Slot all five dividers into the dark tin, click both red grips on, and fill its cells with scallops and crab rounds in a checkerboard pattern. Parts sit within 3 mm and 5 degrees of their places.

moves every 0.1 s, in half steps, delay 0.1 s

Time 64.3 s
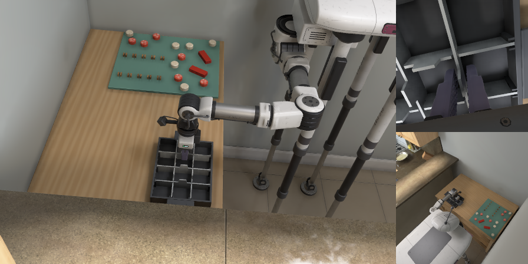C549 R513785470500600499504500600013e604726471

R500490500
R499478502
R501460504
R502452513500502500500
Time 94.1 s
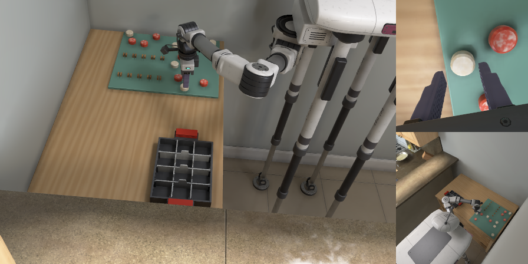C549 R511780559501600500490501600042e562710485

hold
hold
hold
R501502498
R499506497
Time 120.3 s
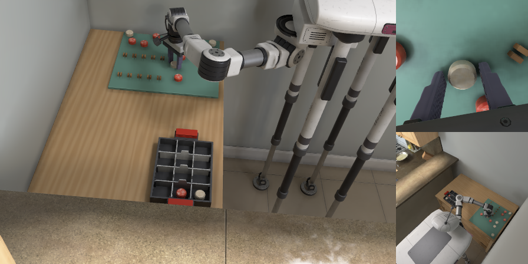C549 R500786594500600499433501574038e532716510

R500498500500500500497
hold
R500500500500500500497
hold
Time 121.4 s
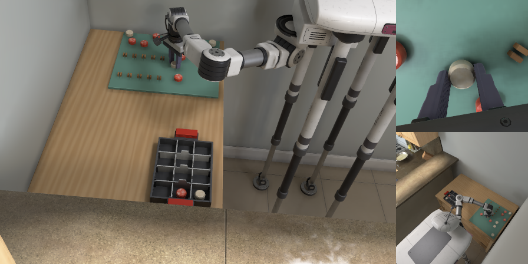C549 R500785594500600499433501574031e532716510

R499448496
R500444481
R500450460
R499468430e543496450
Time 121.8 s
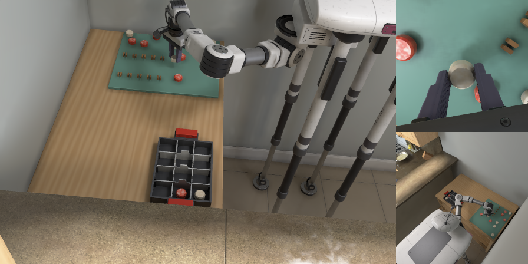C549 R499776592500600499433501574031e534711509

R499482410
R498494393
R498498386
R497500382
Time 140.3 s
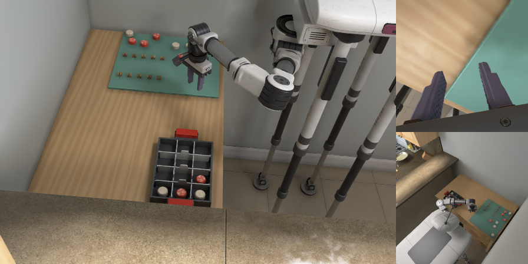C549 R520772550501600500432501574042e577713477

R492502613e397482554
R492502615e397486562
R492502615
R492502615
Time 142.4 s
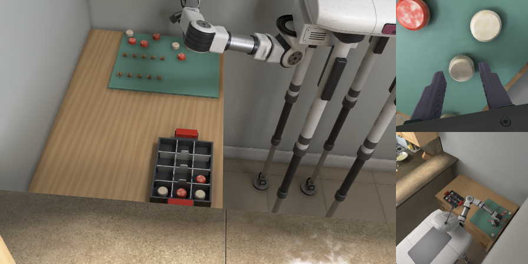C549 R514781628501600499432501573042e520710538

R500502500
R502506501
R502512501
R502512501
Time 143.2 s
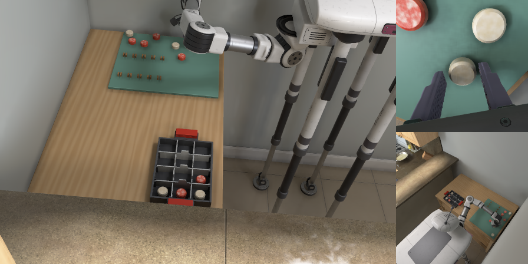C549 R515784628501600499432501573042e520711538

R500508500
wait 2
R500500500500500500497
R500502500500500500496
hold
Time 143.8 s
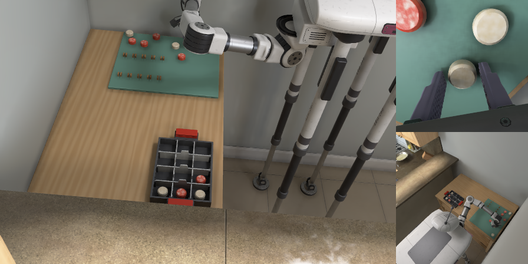C549 R515786628501600499432501573042e519712539

R500500500
R500500500500500500497
hold
R500500500500500500497
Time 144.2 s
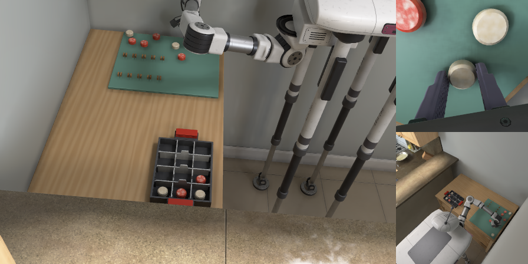C549 R515786628501600499432501573035e519712539

hold
R500500500500500500497
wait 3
R500490500
R500480500
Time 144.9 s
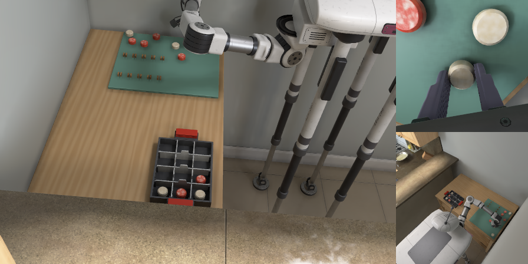C549 R515786628501600499432501573031e519712539

R501462498
R499450496
R500444481
R499450464
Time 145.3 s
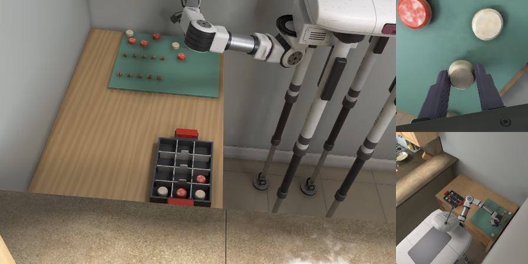C549 R515779628501600499432501573031e520708538

R499466435
R500482412
R499492395e545504401
R499496389
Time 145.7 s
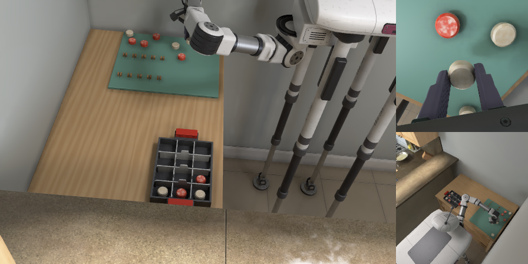C549 R515772616501600500432501573031e526704526

R498500384
R500500385500502500500
R500500385
R498500384
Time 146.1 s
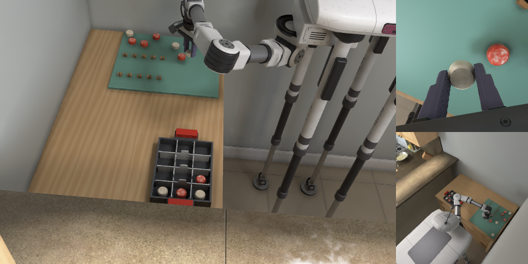C549 R514771593501600500432500573031e538706506

R498500384e586520420
R498500384
R498500384
R498500384
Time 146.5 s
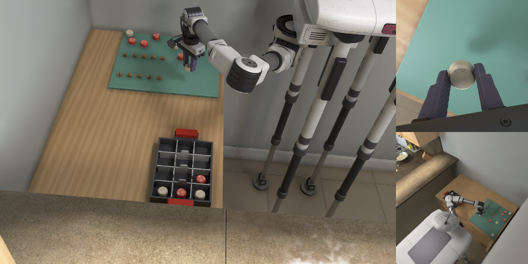C549 R514771566501600500432500574031e561710486

R498500386
R498500386499500502500
R498500384
R498498384e580520472
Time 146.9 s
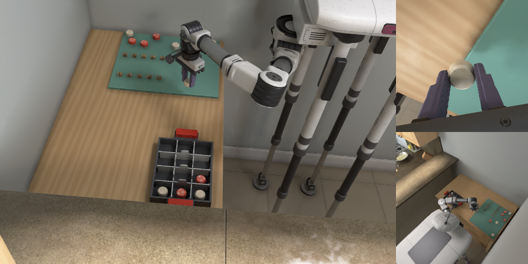C549 R514771543500600500432500574031e579713477

R498498384e572522478
R496500384
R496500384
R496500384
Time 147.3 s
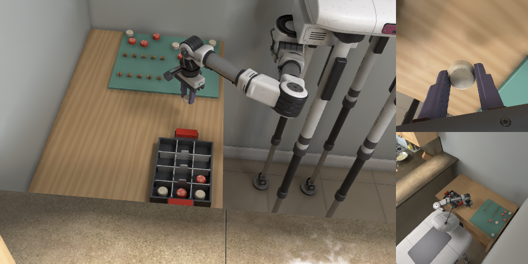C549 R513771522500600501432500574031e590717474

R498498384
R498500384
R496498384
R496498384
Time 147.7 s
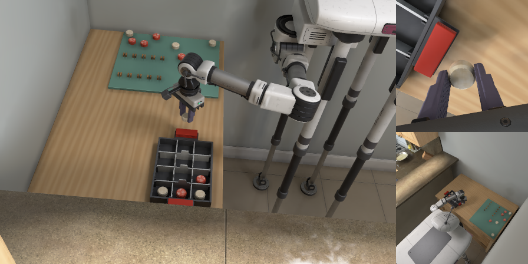C549 R513771499501600501432500574031e599719472

R497498382
R499500382
R499500382497500501500
R498500384e494512498
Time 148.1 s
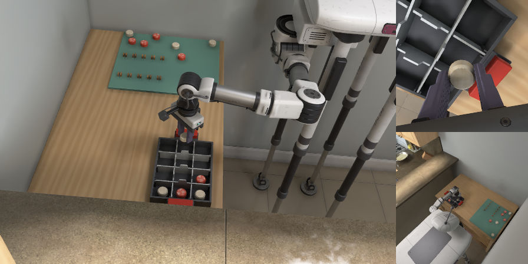C549 R512771476501600501432500574031e602720472

R496502392
R497508403
R497514428498500499500
R500518452
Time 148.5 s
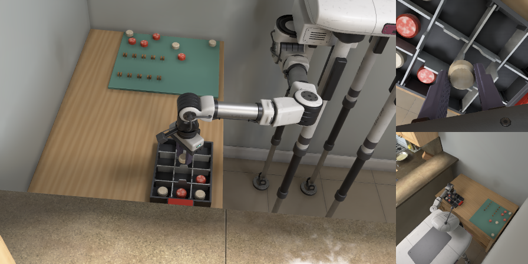C549 R512771454501600502432499574031e600722472

R498516479
R498512493
hold
hold
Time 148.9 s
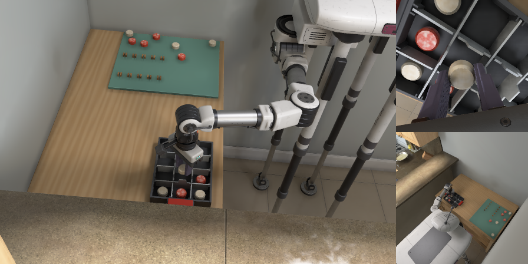C549 R512775448501600501432500574031e599724472

R500500500
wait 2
R501512503
R501522503
R502536501
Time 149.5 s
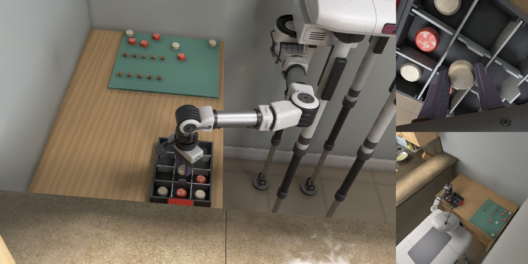C549 R512776448501600501432500574031e599725472

R502542501
R500542500
R500534500
R500526500
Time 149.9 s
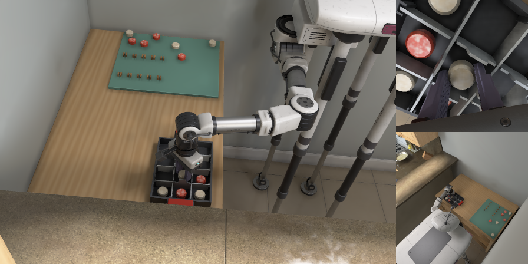C549 R512783448501600501432500574031e600728471

R500518500
R500510500
R500504500500500500504
R500502500
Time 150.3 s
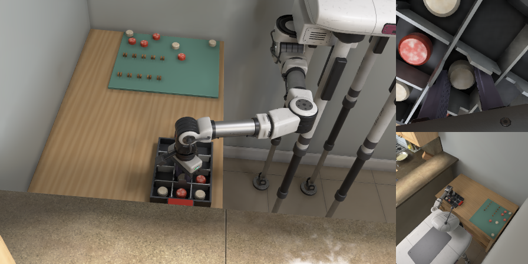C549 R512787448501600501432500574031e600730471

hold
hold
hold
hold
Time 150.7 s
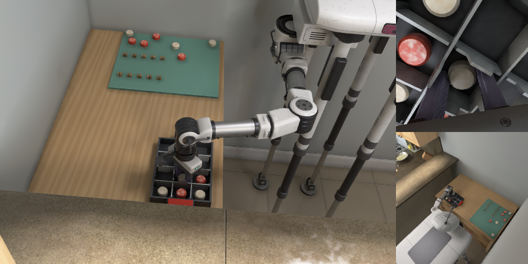C549 R512788448501600501432500574035e600730471

hold
R500490500
R500480500
R500460500
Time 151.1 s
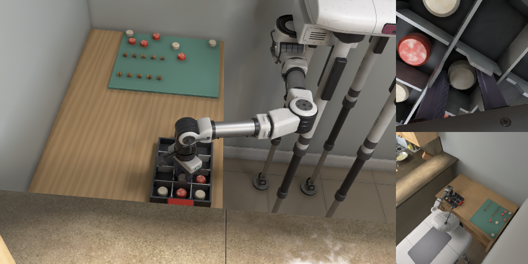C549 R512787448501600501432500574035e600730471

R499446502
R500436508
R500438519
R499452544
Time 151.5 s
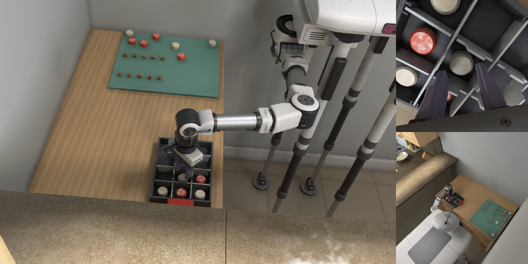C549 R512777448501600501432500574035e599725472

R498470568500500500507
R496488593
R496498608
R497502618e500502500
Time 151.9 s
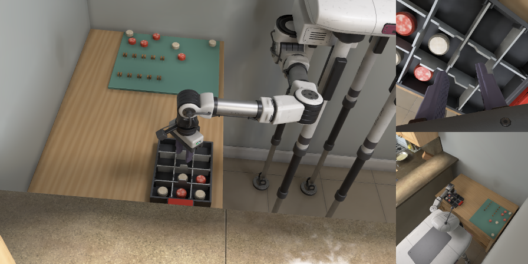C549 R512770461501600500432500574035e601720472

R496502620
R496504620
R495504618
R495504618
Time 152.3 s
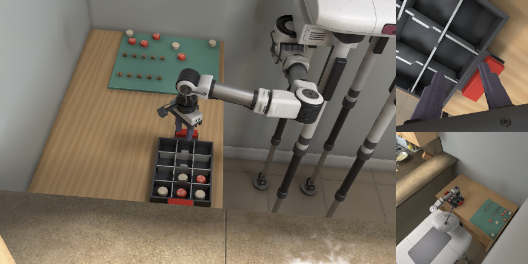C549 R511770484501600499432501574042e601720472

R497502618503500499500
R497502618
R497502618502500501500
R495504616
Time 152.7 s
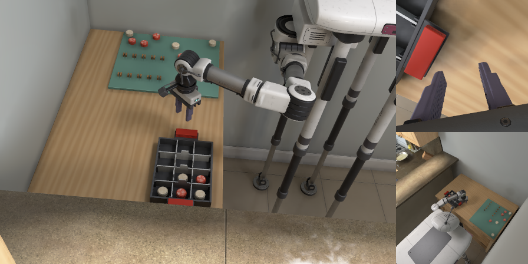C549 R510771508501600500432501574042e594718473

R495504616e435496513
R495504616
R497502618
R497502616
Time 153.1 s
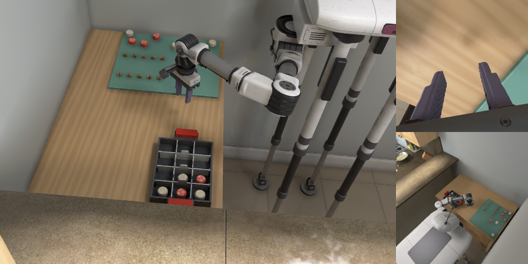C549 R509772531500600499432501574042e581716476

R497502616
R495502616
R495502616
R495504616
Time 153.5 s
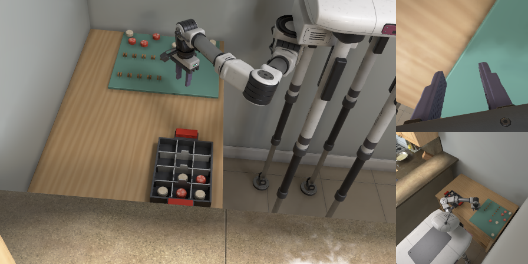C549 R509772555500600499432500574042e564712483

R495504616e408494566
R495502616e410498573
R495502616
R495502616
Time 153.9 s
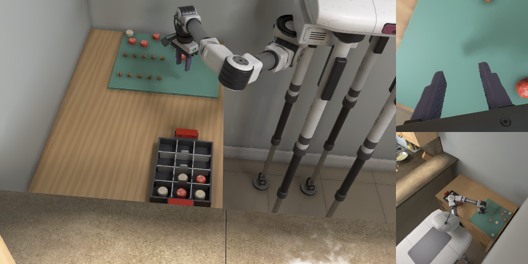C549 R508773579500600499432501574042e546710496

R495504611
R495512597
R497522577
R498530547
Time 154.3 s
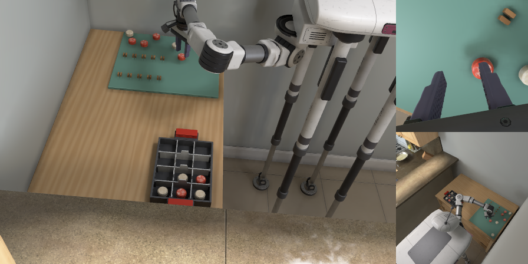C549 R507774601500600499433501574042e531709514

R499532525
R500526508
R499516502
R500508500
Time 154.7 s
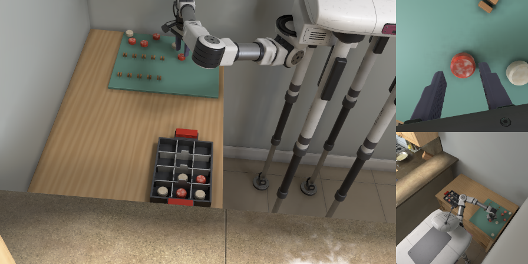C549 R507780608500600499432500574042e527711520

hold
hold
hold
R500502500
R498506499
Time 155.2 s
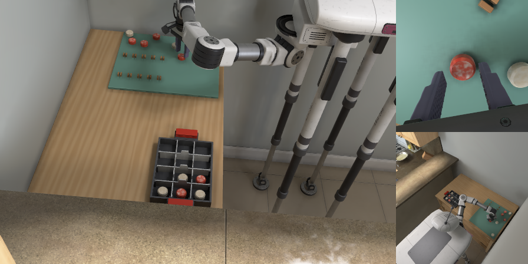C549 R507781608500600500432500574042e527712520

R497508501
R499510502
R500510500
R500510500
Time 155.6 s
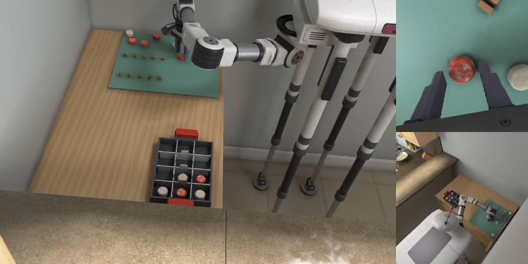C549 R507783608500600500432500574042e526713520

R500510500
R500510500
R500510500
R500508500
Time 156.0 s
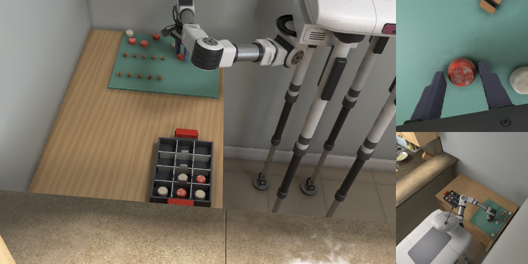C549 R506785608500600499432500574042e526714520

R500506500
R500504500
hold
hold
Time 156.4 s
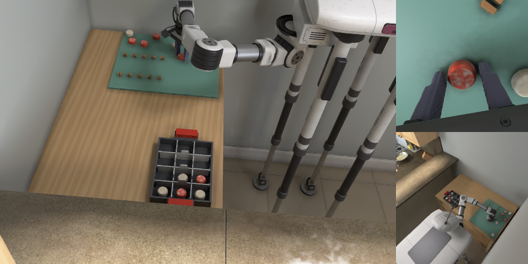C549 R506786608500600499432500574042e526714520

R500500500501500498497
R500500500501500498496
hold
R500500500500500500497
hold
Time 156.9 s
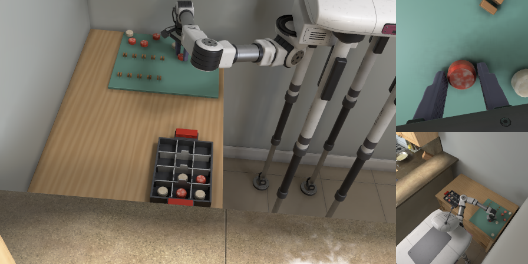C549 R506786608500600500432501574038e526714520

R500500500500500500497
hold
R500500500500500500497
hold
hold
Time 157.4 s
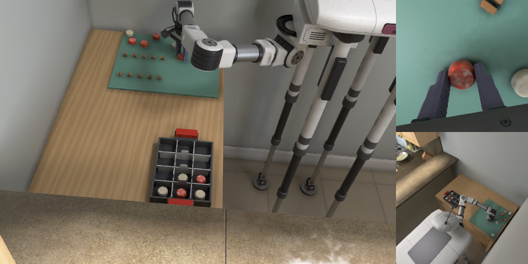C549 R506786608500600500432501574031e526714520

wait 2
R500490500
R500480500
R501462498
R499448496
R498442480
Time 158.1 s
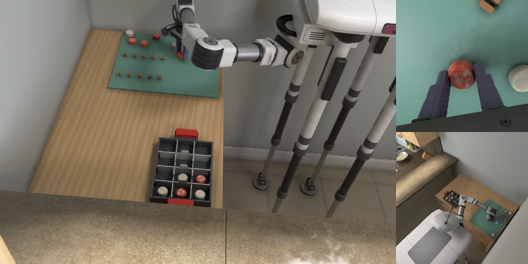C549 R507781608500600500432500574031e527711520

R497448463e525482468
R495466434e538492445
R496482411e550502427
R496494392e563504417
